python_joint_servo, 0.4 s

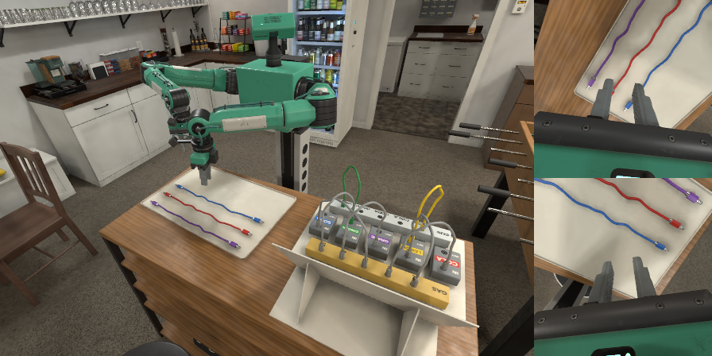R joints 107 35 -100 107 100 -81 33, 558 -111 243, 8 6 -100, 62 -79 0, 27. L joints 103 27 -99 80 103 -83 -13, 687 121 246, 5 -9 -99, -90 -43 0, 27. Torso joints 696. Base. Camera 1184 752 775, -66 -49 -57, -56 82 -5
right.servo_j([1.873, 0.613, -1.746, 1.873, 1.749, -1.420, 0.570])
right.gripper.move(0.027)
left.servo_j([1.803, 0.480, -1.731, 1.395, 1.798, -1.454, -0.229])
left.gripper.move(0.027)
torso.move(0.696)
base.move(0.000, 0.000, 0.000)

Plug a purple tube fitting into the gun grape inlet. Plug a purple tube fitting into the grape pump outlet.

right.servo_j([1.816, 0.536, -1.797, 1.684, 1.794, -1.573, 0.248])
right.gripper.move(0.030)
left.servo_j([1.776, 0.384, -1.808, 1.237, 1.748, -1.592, -0.396])
left.gripper.move(0.030)
